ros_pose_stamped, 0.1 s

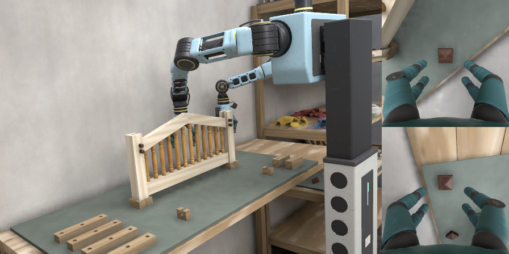R 561 -133 130, -1 0 -100, -100 9 1, 68, tips 18 -42 131, 19 42 131, -19 42 131, -19 -42 131. L 555 167 130, -1 0 -100, 71 71 0, 68, tips 18 42 131, 19 -42 131, -19 -42 131, -19 42 131. Base. Camera -586 1236 485, 70 -69 -18, -71 -70 -8
right_pose: {position: {x: 0.5615, y: -0.1328, z: 0.1295}, orientation: {x: 0.673, y: -0.739, z: -0.003, w: 0.003}}
right_gripper: {position: 0.0679}
right_thumb: {thumb_x: 0.0185, thumb_y: -0.0420, thumb_z: 0.1309}
right_index: {index_x: 0.0186, index_y: 0.0421, index_z: 0.1310}
right_middle: {middle_x: -0.0186, middle_y: 0.0419, middle_z: 0.1310}
right_ring: {ring_x: -0.0186, ring_y: -0.0420, ring_z: 0.1307}
left_pose: {position: {x: 0.5550, y: 0.1668, z: 0.1296}, orientation: {x: -0.382, y: -0.924, z: 0.001, w: 0.004}}
left_gripper: {position: 0.0680}
left_thumb: {thumb_x: 0.0182, thumb_y: 0.0423, thumb_z: 0.1313}
left_index: {index_x: 0.0186, index_y: -0.0419, index_z: 0.1312}
left_middle: {middle_x: -0.0186, middle_y: -0.0419, middle_z: 0.1315}
left_ring: {ring_x: -0.0186, ring_y: 0.0416, ring_z: 0.1312}
base: {forward: 0.0000, left: 0.0000, turn_left: 0.000}

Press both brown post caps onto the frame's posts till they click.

right_pose: {position: {x: 0.5609, y: -0.1325, z: 0.0795}, orientation: {x: 0.674, y: -0.739, z: 0.000, w: 0.000}}
right_gripper: {position: 0.0683}
right_thumb: {thumb_x: 0.0185, thumb_y: -0.0421, thumb_z: 0.1309}
right_index: {index_x: 0.0186, index_y: 0.0424, index_z: 0.1310}
right_middle: {middle_x: -0.0186, middle_y: 0.0422, middle_z: 0.1310}
right_ring: {ring_x: -0.0186, ring_y: -0.0419, ring_z: 0.1305}
left_pose: {position: {x: 0.5543, y: 0.1668, z: 0.0796}, orientation: {x: -0.382, y: -0.924, z: -0.001, w: 0.000}}
left_gripper: {position: 0.0681}
left_thumb: {thumb_x: 0.0182, thumb_y: 0.0422, thumb_z: 0.1313}
left_index: {index_x: 0.0186, index_y: -0.0425, index_z: 0.1312}
left_middle: {middle_x: -0.0186, middle_y: -0.0417, middle_z: 0.1313}
left_ring: {ring_x: -0.0186, ring_y: 0.0414, ring_z: 0.1310}
base: {forward: -0.0001, left: 0.0000, turn_left: 0.000}
